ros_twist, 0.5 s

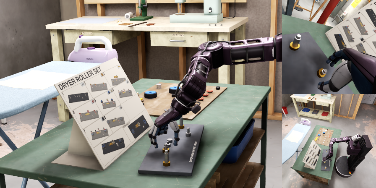R 513 151 43, 0 0 -100, 96 26 0, 50, tips 12 8 104, 20 70 105, 5 71 105, -8 33 55, -18 33 50. Base. Camera 302 1554 609, 19 -94 -27, -98 -19 -5

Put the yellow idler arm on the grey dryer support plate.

twist: {linear: {x: 0.016, y: -0.185, z: 0.090}, angular: {x: -0.01, y: 0.01, z: -0.29}}
gripper: {position: 0.050}
thumb: {thumb_x: 0.000, thumb_y: 0.000, thumb_z: 0.000}
index: {index_x: 0.000, index_y: 0.000, index_z: 0.000}
middle: {middle_x: 0.000, middle_y: 0.000, middle_z: 0.000}
ring: {ring_x: 0.000, ring_y: 0.002, ring_z: 0.001}
little: {little_x: 0.000, little_y: 0.000, little_z: 0.000}
cmd_vel: {linear: {x: 0.000, y: 0.000}, angular: {z: 0.000}}
